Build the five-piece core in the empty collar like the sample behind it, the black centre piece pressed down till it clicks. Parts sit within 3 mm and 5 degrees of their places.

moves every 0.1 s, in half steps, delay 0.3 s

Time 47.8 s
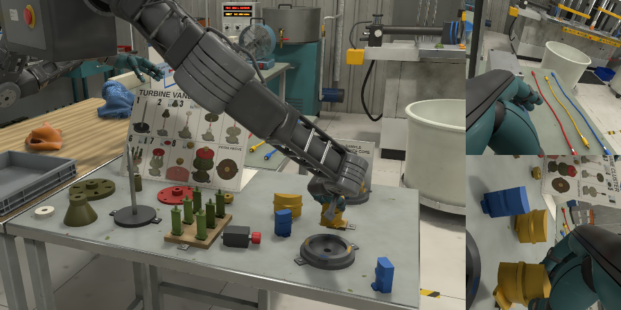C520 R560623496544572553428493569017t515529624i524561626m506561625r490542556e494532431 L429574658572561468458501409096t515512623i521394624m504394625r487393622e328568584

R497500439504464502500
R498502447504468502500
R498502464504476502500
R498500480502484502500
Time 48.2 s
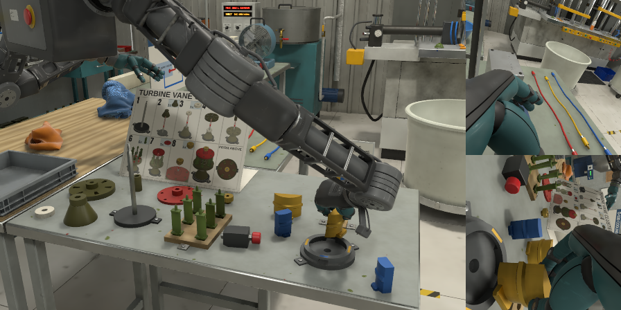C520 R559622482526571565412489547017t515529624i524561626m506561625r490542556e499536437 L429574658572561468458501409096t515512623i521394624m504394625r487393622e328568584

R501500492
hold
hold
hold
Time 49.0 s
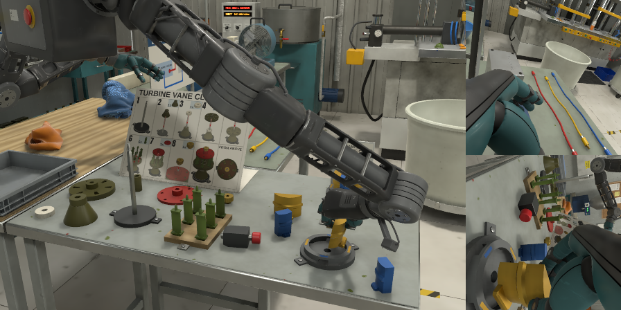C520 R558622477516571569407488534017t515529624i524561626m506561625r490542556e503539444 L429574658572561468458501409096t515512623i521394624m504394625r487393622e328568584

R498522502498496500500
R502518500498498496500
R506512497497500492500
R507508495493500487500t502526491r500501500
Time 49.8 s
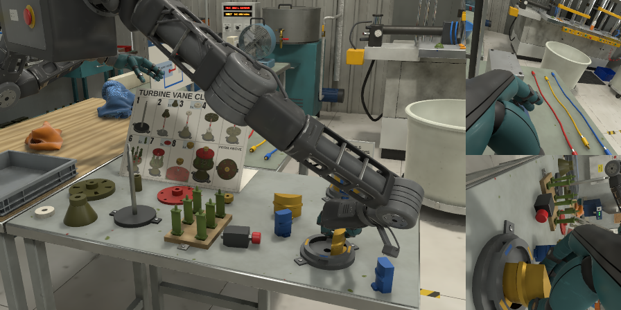C520 R559629476521572566405499532017t515529624i524561626m506561625r490543556e503540446 L429574658572561468458501409096t515512623i521394624m504394625r487393622e328568584

hold
R502498498500500498500
hold
hold
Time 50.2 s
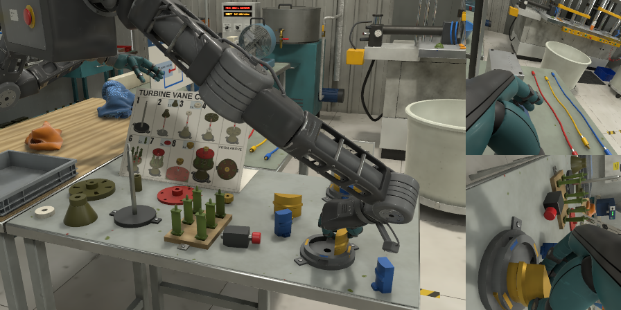C520 R559629476524572565405503532017t515529624i524561626m506560625r490543556e502539442 L429574659572561468458501409096t515512623i521394624m504394625r487393622e328568584

R502500500t501520493i499488496m500492496
R502502500t500507498i500496499m500497499
R502500498t500499500i500501500m500501500
R502498498t500497500i499503500m500503500
R500494498t500495500i499504500m500505500
R498488496t500485500i499517499m500517500r500498504
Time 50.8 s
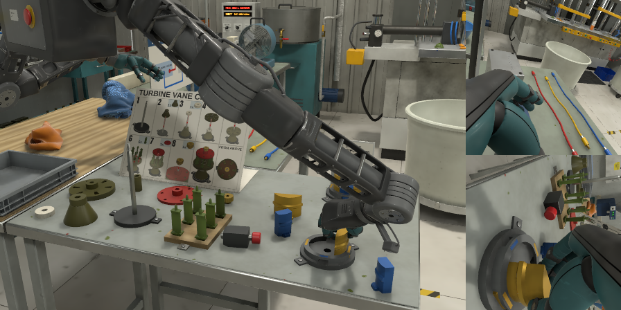C520 R560629476524572565405503532018t516528624i524562626m506561625r490543556e502539442 L429574658572561468458501409096t515512623i521394624m504394625r487393622e328568584

R497482494i500518499m500518500r500497506
R497476492t499491500i500512499m500512500r500498507
R495470491500502502500t499498500m500503500r500499506
R493466495498504502500
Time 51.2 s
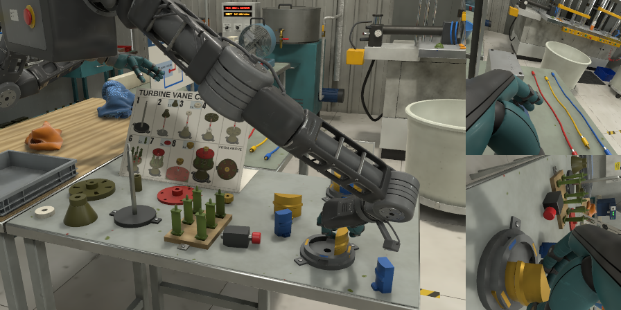C520 R559626476525572565405504532047t516515625i523577626m506577626r490541559e501536440 L429574658572561468458501409096t515512623i521394624m504394625r487393622e328568584

R489472505495510506500r500500502
R486480519495516507500r500500501
R480488534495524511500r500500501
R477492546492530513500
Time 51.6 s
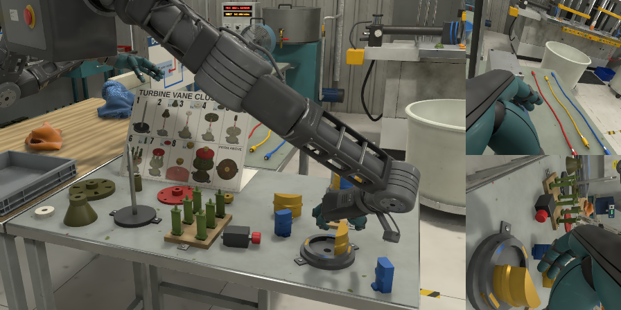C520 R558621475525573563406503534053t515513625i523581625m506580626r490540565e500529434 L429574658572561468458501409096t515512623i521394624m504394625r487393622e328568584

R476496552492536513500i500499500
R476500556493538511500
R476500556493538511500
R476500556493536511500
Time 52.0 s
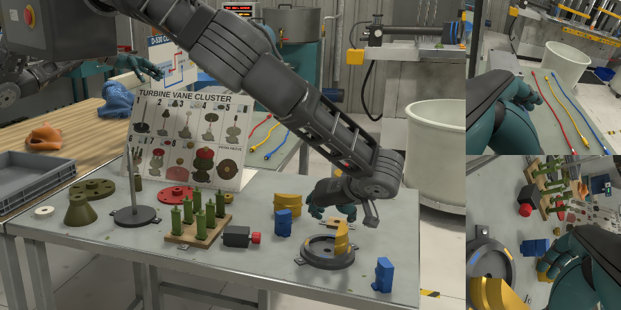C520 R554619482530579554414498551052t515513625i523581625m506580626r490540566e499519429 L429574658572561468458501409096t515512623i521394624m504394625r487393622e328568584

R474500555493538509500e506466497
R472502555493538507500e495480491
R472502553495538506500e485500488
R478500554496540502500
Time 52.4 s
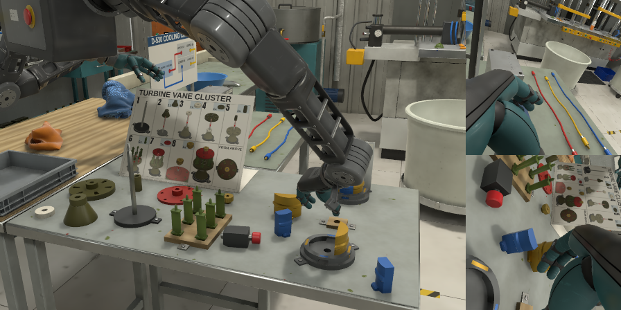C520 R549619492537584540431496573052t515513625i523580625m506580626r490540566e501510428 L429574658572561468458501409096t515512623i521394624m504394625r487393622e328569584

R478500556496540500500
R476500556496540500500
R476500556498540498500
R476502554498540498500
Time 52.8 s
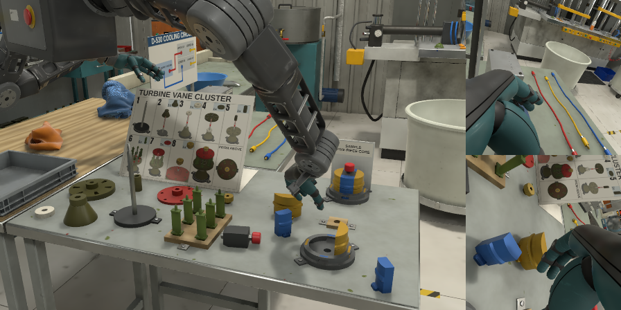C520 R544620503543587524455498589052t515513625i523580625m506580626r490540566e499510426 L429574658572561468458501409096t515512623i521394624m504394625r487393622e328568584

R476502556498540496500
R478502556499538494500e476564501
R476506554499538492500e460586501
R474508551499536492500
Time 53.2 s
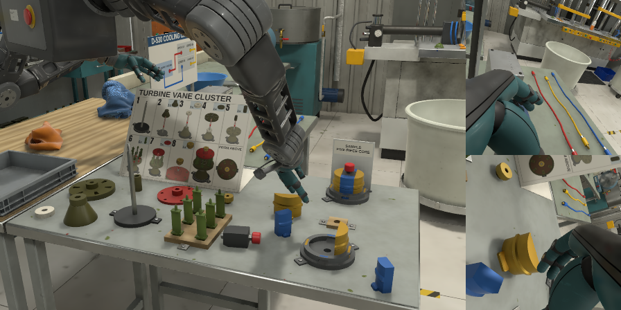C520 R538620515550587507486500599052t515513625i523580625m506580626r490540566e499515427 L429574658572561468458501409096t515512623i521394624m504394625r487393622e328568584

R477508546499532490500
R484508538501526492500
R489508525501518494500
R494504515500512496500
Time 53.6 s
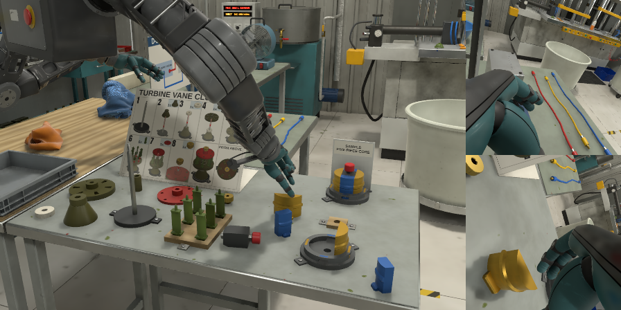C520 R534621525554584494509501600052t515513625i523580625m506580626r490540566e490534428 L429574658572561468458501409096t515512623i521394624m504394625r487393622e328569584

R497502506
hold
hold
hold
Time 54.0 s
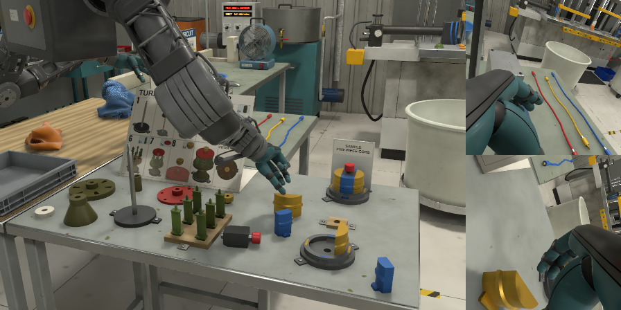C520 R532622529556582488521500598052t515513625i523580625m506580626r490540566e484543431 L429574658572561468458501409096t515512623i521394624m504394625r487393622e328569584

hold
R502506498t500505500i500495500m500495500
R504514498
R508526497t500505500i500495500m500495500
R510534497500498500500t500505500i500495500m500495500
R510534497t500504500i500495500m500495500
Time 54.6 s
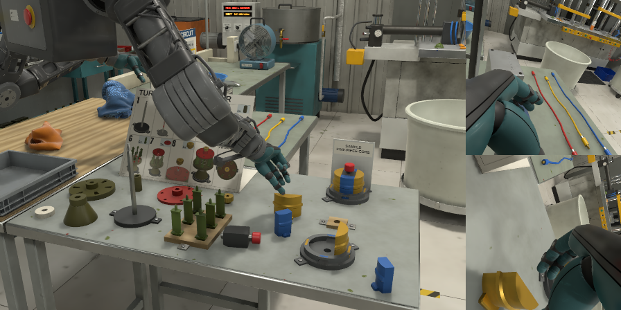C520 R532623529556582488521500598047t515515625i523577625m506577626r490540566e483543431 L429574658572561468458501409096t515512623i521394624m504394625r487393622e328569584

R510530499t500504500i500495500m500495500
R506522499t500505500i500495500m500495500
R502512500t500505500i500495500m500495500
R502504498t500505500i500495500m500494500
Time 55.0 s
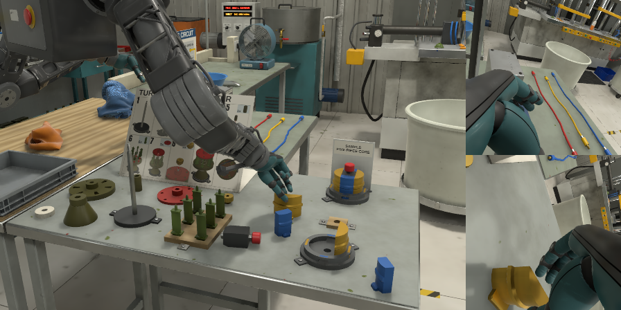C520 R534629529556582488521500598035t515521625i523571625m506571626r490540566e482547433 L429574658572561468458501409096t515512623i521394624m504394625r487393622e328569584

Rt500505500i500495500m500494500
Rt500506500i500495500m500494500
Rt500506500i500495500m500500499
Rt500506498i500497499m500497498
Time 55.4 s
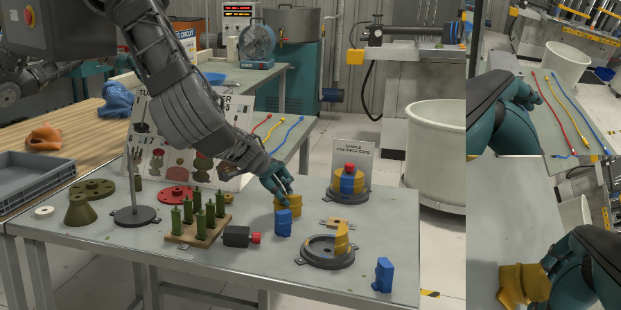C520 R535632529556582488521500598023t515527625i523565625m506565626r490540566e482548434 L429574658572561468458501409096t515512623i521394624m504394625r487393622e328569584

Rt501516495i499493497m499492496r500500498
Rt502524491i498489495m499487495r500500497
Rt502525491i498487496m499487495r500500497
Rt502525491i498487496m500487495r500500497
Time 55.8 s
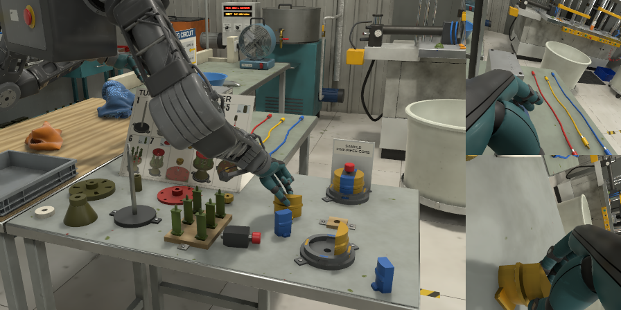C520 R535632528556582488521500598018t515530625i524563625m506562625r490540565e482548434 L429574658572561468458501409096t515512623i521394624m504394625r487393622e328569584

Rr500500497
R500494500r500500497
R500486498500504500500r500500497
R503474490498512500500
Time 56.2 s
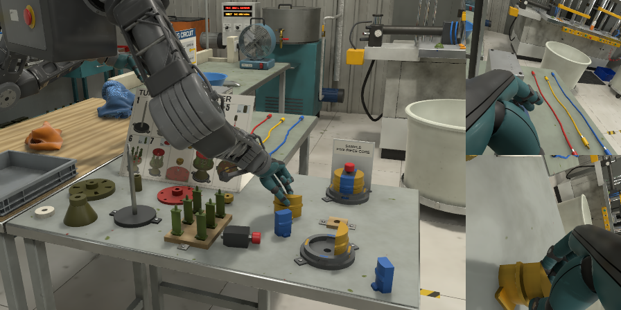C520 R535632528556582488521500598017t515530624i524562625m507562625r490540561e482548434 L429574658572561468458501409096t515512623i521394624m504394625r487393622e328569584

R506466483498520498500r500501497
R509460475500530498500
R507460471500536498500
R510460467498540496500r500501499
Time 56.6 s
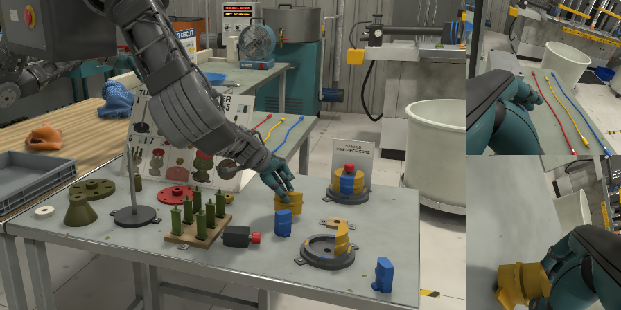C520 R535627526555582483528501596017t515530624i524562625m507562625r490541558e481546432 L429574658572561468458501409096t515512623i521394624m504394625r487393622e328569584

R512460467498540496500
R512460465500540496500
R512462465500540496500e483514504
R512468465498540496500e483518510
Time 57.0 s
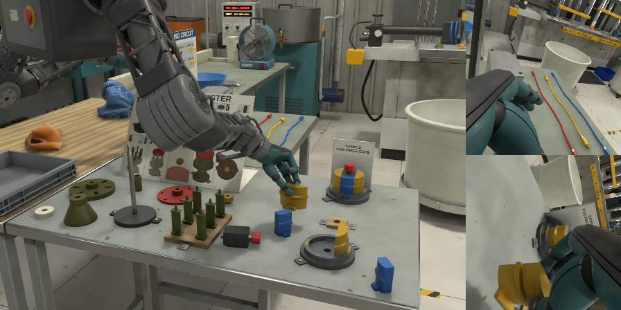C520 R538618518549581467556499583017t515530624i524562625m507562625r490542556e476548431 L429574658572561468458501409096t515512623i521394624m504394625r487393622e328569584

R512474467498540496500e482524516
R512484467500540496500
R512494465500540496500
R512496465500542496500
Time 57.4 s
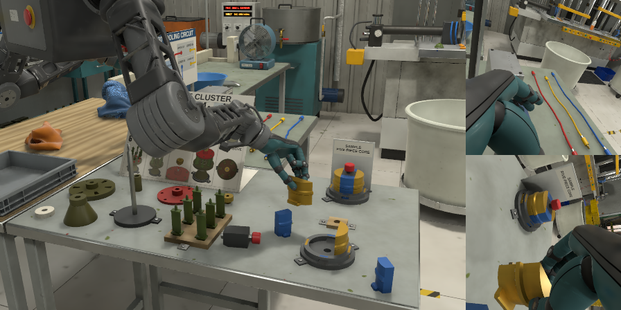C520 R540612511541580456575498566017t515530624i524562625m507562625r490542556e472552433 L429574658572561468458501409096t515512623i521394624m504394625r487393622e328569584

R512498465500540496500
R512504465500540496500
R514508463500540496500
R514512465500540496500
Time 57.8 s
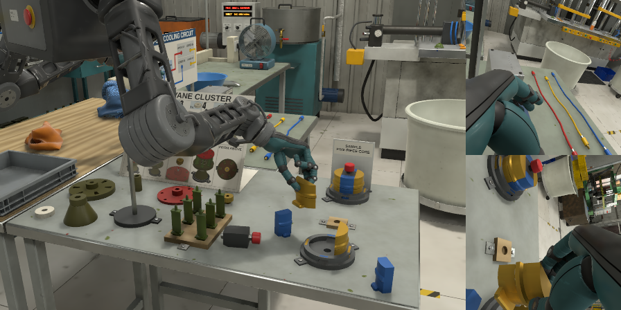C520 R542611504529579446591496542017t515530624i524562625m507562625r490542556e467558438 L429574659572561468458501409096t515512623i521394624m504394625r487393622e328569584

R514516463502540496500e497522530
R512518463502540496500
R512518463502540496500
R512518463503540494500
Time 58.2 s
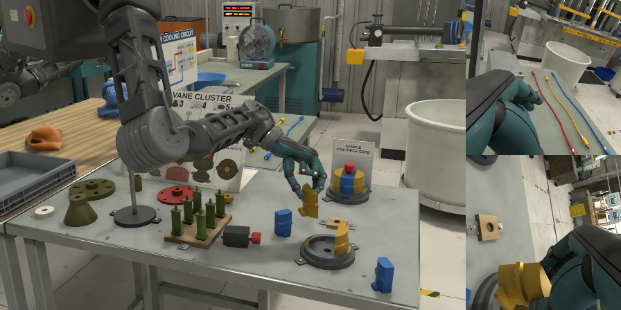C520 R544614496514580441599493514017t515530624i524562625m507562625r490542556e465563444 L429574659572561468458501409096t515512623i521394624m504394625r487393622e328569584

R514518463503540494500t503525490r500501500
R512518463500538496500
R512516467500534496500
R509510477502524496500
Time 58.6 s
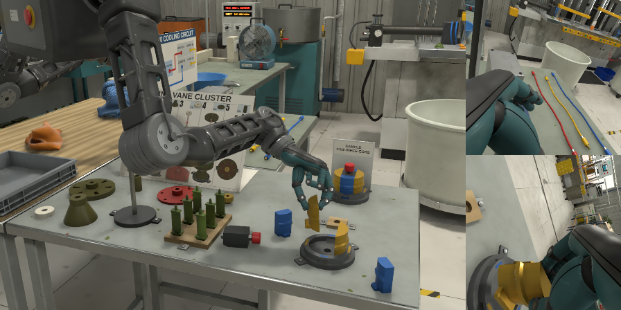C520 R546618488499581441598490485017t515530624i524562625m507562625r490542556e464568451 L429574658572561468458501409096t515512623i521394624m504394625r487393622e328569584

R506506485502516498500
hold
hold
hold
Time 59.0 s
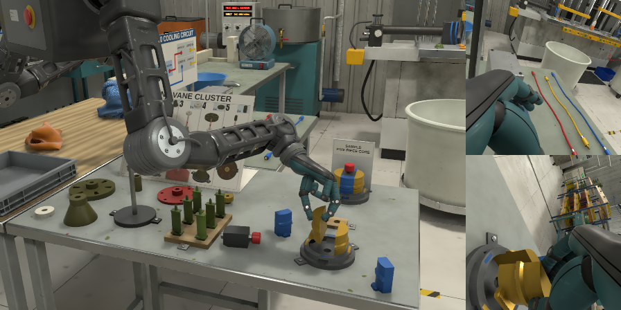C520 R548621483490582443593488466017t516530624i524562625m507562625r490543556e464570456 L429574658572561468458501409096t515512623i521394624m504394625r487393622e328569584

hold
R500504500498498500500
R500508498496496498500
R500516498496494498500
R500522498496492498500
